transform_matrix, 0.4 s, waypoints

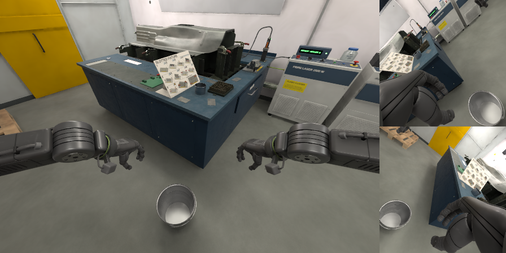R 422 -188 934, 0 1 -100, 87 50 0, 28, tips 12 19 104, 20 59 105, 5 59 105, -8 34 56, -18 33 50. L 422 180 937, 0 1 -100, -86 51 0, 28, tips 12 -19 104, 20 -60 105, 5 -60 105, -8 -34 56, -18 -33 50. Base. Head 0 40. Camera 137 -2 1331, 76 0 -64, 0 -100 0
right matrix: -0.497 0.868 -0.001 0.422 0.868 0.497 0.008 -0.188 0.007 0.003 -1.000 0.934; gripper: 0.028; thumb: 0.012 0.019 0.104; index: 0.020 0.059 0.105; middle: 0.005 0.059 0.105; ring: -0.008 0.034 0.056; little: -0.018 0.033 0.050
left matrix: -0.508 -0.861 -0.001 0.422 -0.861 0.508 0.008 0.180 -0.006 0.005 -1.000 0.937; gripper: 0.028; thumb: 0.012 -0.019 0.104; index: 0.020 -0.060 0.105; middle: 0.005 -0.060 0.105; ring: -0.008 -0.034 0.056; little: -0.018 -0.033 0.050
base: 0.000 0.000 0.000
head: 0.001 0.700

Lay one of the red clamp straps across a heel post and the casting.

right matrix: -0.497 0.868 -0.002 0.422 0.868 0.497 0.006 -0.187 0.006 0.002 -1.000 0.934; index: 0.020 0.060 0.105; ring: -0.008 0.034 0.055
left matrix: -0.508 -0.861 -0.001 0.422 -0.861 0.508 0.006 0.181 -0.004 0.004 -1.000 0.937; index: 0.020 -0.059 0.105; middle: 0.005 -0.059 0.105; little: -0.017 -0.033 0.050
base: 0.009 0.035 -0.033
head: 0.003 0.699
